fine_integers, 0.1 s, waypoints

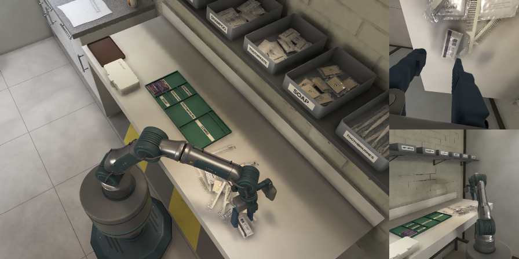R 402 -545 99, -1 -23 -97, 99 -13 3, 57. Base. Camera -61 -843 1422, 32 49 -81, 84 -55 0
40248,-54460,9867,22281,19464,-2367,5740,0,0,0

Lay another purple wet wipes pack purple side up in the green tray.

41240,-54805,6795,19374,17302,-5907,5740,1,-3,-2
